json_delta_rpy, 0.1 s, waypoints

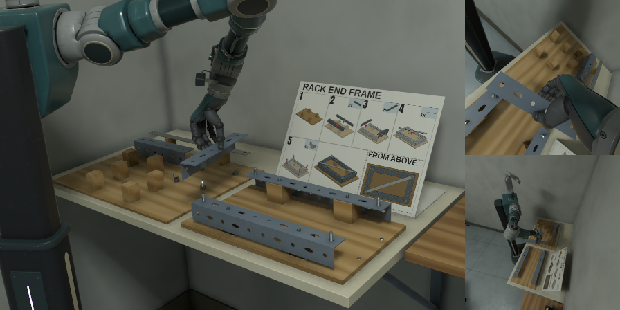R 242 -344 154, -19 -23 -95, 36 89 -29, 33, tips 16 21 124, 21 69 126, 4 69 125, -13 69 121, -27 63 109. Base. Camera -1122 -646 633, 92 17 -34, 15 -99 -7

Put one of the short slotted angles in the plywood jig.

{"arm": {"position": {"x": -24.2, "y": -28.9, "z": -27.6}, "rotation": {"roll": -0.4, "pitch": 0.0, "yaw": -8.1}, "grip": 0.19, "thumb": {"thumb_x": 2.4, "thumb_y": 32.7, "thumb_z": -11.3}, "index": {"index_x": -0.6, "index_y": -19.4, "index_z": -6.3}, "middle": {"middle_x": 0.9, "middle_y": -10.5, "middle_z": -3.4}, "ring": {"ring_x": 0.4, "ring_y": -3.2, "ring_z": -1.0}, "little": {"little_x": -0.2, "little_y": -0.4, "little_z": -0.4}}, "base": {"forward": 0.4, "left": 0.2, "turn_left": 0.0}}
